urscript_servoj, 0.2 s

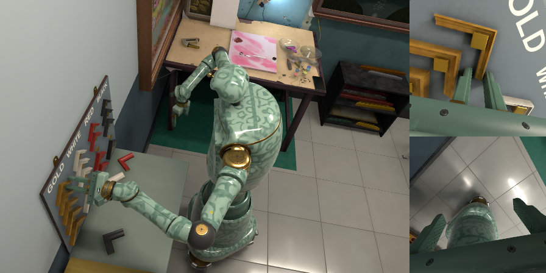R joints 29 83 -59 126 79 -74 103, 300 -377 -8, 0 1 -100, -56 -83 0, 110. L joints 94 71 -88 106 0 -32 -30, 668 353 369, 99 -14 0, -10 -69 72, 20. Torso joints 279. Base. Camera 322 1000 1389, -9 -67 -74, -99 0 12
servoj([0.4998, 1.4548, -1.0304, 2.2017, 1.3841, -1.2909, 1.7948]) # right
rq_move(0) # right
servoj([1.6351, 1.2350, -1.5287, 1.8554, -0.0014, -0.5541, -0.5289]) # left
rq_move(208) # left
set_torso([0.279])
set_base([0.000, 0.000, 0.0000])

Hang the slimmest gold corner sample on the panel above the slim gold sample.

servoj([1.6381, 1.2415, -1.5287, 1.8650, 0.0062, -0.5574, -0.5334]) # left
rq_move(196) # left
set_base([0.000, 0.000, 0.0003])
